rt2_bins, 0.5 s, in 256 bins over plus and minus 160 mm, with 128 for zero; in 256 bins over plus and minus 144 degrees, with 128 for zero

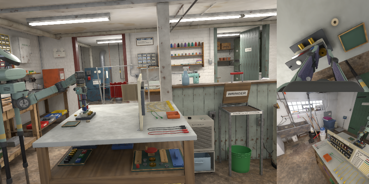R 749 -49 997, 0 0 -100, -55 -83 0, 23. Base. Camera 1144 -1888 1316, 5 99 -13, 100 -6 -6

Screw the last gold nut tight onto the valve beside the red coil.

0 128 128 128 128 128 128 178 128 128 128
